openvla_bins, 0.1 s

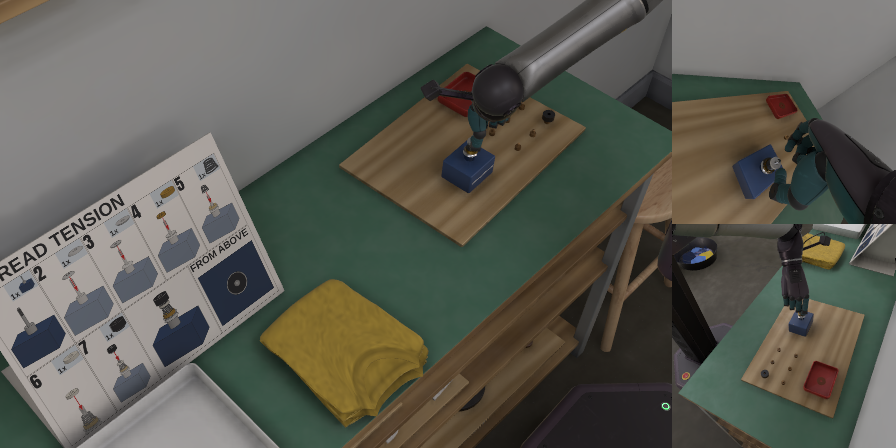R 248 -155 1547, 0 65 76, 16 -75 64, 15, tips 18 26 106, 17 68 108, 7 43 74, -10 40 65, -21 39 58. Base. Camera 1186, 0 -65 -76

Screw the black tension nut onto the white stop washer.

128 126 126 128 128 128 41 128 128 128 128 128 128 128 128 128 128 129 128 128 128 128 128 128 128
